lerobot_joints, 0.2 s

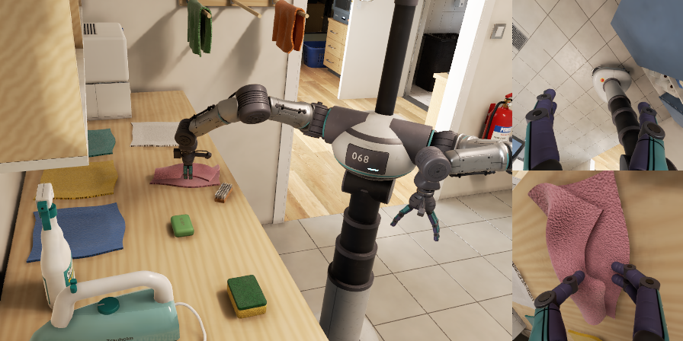R joints 117 22 -57 85 27 -47 -101, 190 -517 43, -32 -19 -93, 80 47 -38, 28, tips 0 -19 95, 8 20 96, -8 20 96. L joints 130 51 60 123 112 80 -26, 276 170 130, 0 0 -100, 0 -100 0, 83, tips 0 50 96, 8 -49 97, -8 -49 97. Torso joints 332. Camera 1260 206 740, -80 -37 -47, -45 89 6
{"right_j1.pos": 117.3, "right_j2.pos": 22.5, "right_j3.pos": -57.5, "right_j4.pos": 84.7, "right_j5.pos": 26.8, "right_j6.pos": -46.5, "right_j7.pos": -100.9, "right_grip.pos": 34, "right_thumb_x.pos": 0.0, "right_thumb_y.pos": -19.4, "right_thumb_z.pos": 95.4, "right_index_x.pos": 7.6, "right_index_y.pos": 19.9, "right_index_z.pos": 96.5, "right_middle_x.pos": -7.6, "right_middle_y.pos": 19.8, "right_middle_z.pos": 96.2, "left_j1.pos": 130.0, "left_j2.pos": 51.1, "left_j3.pos": 60.1, "left_j4.pos": 123.4, "left_j5.pos": 111.8, "left_j6.pos": 79.7, "left_j7.pos": -26.2, "left_grip.pos": 100, "left_thumb_x.pos": 0.0, "left_thumb_y.pos": 50.0, "left_thumb_z.pos": 96.0, "left_index_x.pos": 7.6, "left_index_y.pos": -49.3, "left_index_z.pos": 96.7, "left_middle_x.pos": -7.6, "left_middle_y.pos": -49.3, "left_middle_z.pos": 96.7, "t1.pos": 332.3}

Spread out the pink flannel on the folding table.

{"right_j1.pos": 125.7, "right_j2.pos": 30.4, "right_j3.pos": -55.9, "right_j4.pos": 84.6, "right_j5.pos": 28.6, "right_j6.pos": -45.7, "right_j7.pos": -106.9, "right_grip.pos": 38, "right_thumb_x.pos": 0.0, "right_thumb_y.pos": -22.0, "right_thumb_z.pos": 96.1, "right_index_x.pos": 7.6, "right_index_y.pos": 20.9, "right_index_z.pos": 96.5, "right_middle_x.pos": -7.6, "right_middle_y.pos": 20.9, "right_middle_z.pos": 97.2, "left_j1.pos": 130.0, "left_j2.pos": 51.1, "left_j3.pos": 60.1, "left_j4.pos": 123.4, "left_j5.pos": 111.8, "left_j6.pos": 79.7, "left_j7.pos": -26.2, "left_grip.pos": 100, "left_thumb_x.pos": 0.0, "left_thumb_y.pos": 50.0, "left_thumb_z.pos": 96.0, "left_index_x.pos": 7.6, "left_index_y.pos": -49.3, "left_index_z.pos": 96.7, "left_middle_x.pos": -7.6, "left_middle_y.pos": -49.3, "left_middle_z.pos": 96.7, "t1.pos": 332.2}
